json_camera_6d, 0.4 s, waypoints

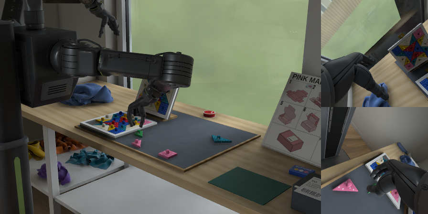R -90 64 1652, 0 95 30, -88 -15 45, 22, tips 13 22 105, 20 57 106, 5 57 106, -8 34 55, -18 33 49. L -227 -322 1928, 0 96 29, -71 21 -68, 81, tips 13 10 103, 18 -89 104, 3 -90 105, -11 -90 102, -24 -88 86. Base. Camera 624, 0 -96 -29
{"right": {"position": [-0.090, 0.064, 1.652], "rotation": [-0.476, 0.267, -0.838, -0.879, -0.147, 0.453], "gripper": 0.022, "thumb": [0.013, 0.022, 0.105], "index": [0.020, 0.057, 0.106], "middle": [0.005, 0.057, 0.106], "ring": [-0.008, 0.034, 0.055], "little": [-0.018, 0.033, 0.049]}, "left": {"position": [-0.227, -0.322, 1.928], "rotation": [0.707, 0.207, -0.676, -0.707, 0.206, -0.676], "gripper": 0.081, "thumb": [0.013, 0.010, 0.103], "index": [0.018, -0.089, 0.104], "middle": [0.003, -0.090, 0.105], "ring": [-0.011, -0.090, 0.102], "little": [-0.024, -0.088, 0.086]}, "base": [0.000, 0.000, 0.000]}

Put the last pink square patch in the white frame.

{"right": {"position": [0.020, 0.119, 1.524], "rotation": [-0.496, 0.258, -0.829, -0.868, -0.146, 0.474], "gripper": 0.022, "thumb": [0.013, 0.022, 0.105], "index": [0.020, 0.057, 0.106], "middle": [0.005, 0.057, 0.106], "ring": [-0.008, 0.034, 0.054], "little": [-0.018, 0.033, 0.049]}, "left": {"position": [-0.227, -0.322, 1.928], "rotation": [0.707, 0.208, -0.676, -0.707, 0.208, -0.676], "gripper": 0.081, "thumb": [0.013, 0.010, 0.103], "index": [0.018, -0.089, 0.104], "middle": [0.003, -0.090, 0.105], "ring": [-0.011, -0.090, 0.102], "little": [-0.024, -0.088, 0.086]}, "base": [0.000, 0.000, 0.000]}
